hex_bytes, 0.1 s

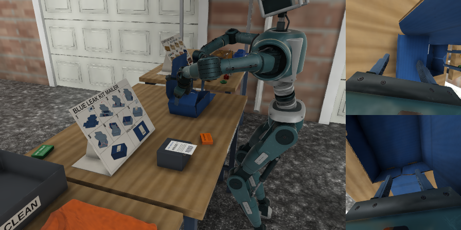R 149 578 1662, -2 100 1, -91 -2 42, 62. L 36 548 1409, -12 84 52, 51 -40 76, 73. Base. Camera 666, 0 42 91, 100 1 0

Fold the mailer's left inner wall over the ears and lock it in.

8008008008008008006D5801854857800800800554800800800
